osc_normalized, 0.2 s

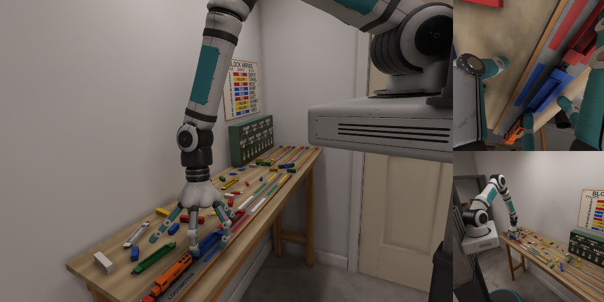R 350 384 26, -11 12 -99, -98 15 13, 97, tips 0 -56 147, 113 -37 128, 33 46 147, -33 46 146, -113 -36 129. Base. Camera -109 619 370, 78 -57 -24, -60 -79 -9

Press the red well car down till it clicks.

[0.000, 0.003, 0.033, -0.053, -0.018, 0.004, -0.24, 0.000, 0.000, 0.000, -0.024, 0.008, 0.023, 0.000, 0.000, 0.000, 0.000, 0.000, 0.000, 0.000, 0.000, 0.000, 0.000, 0.000, 0.000]
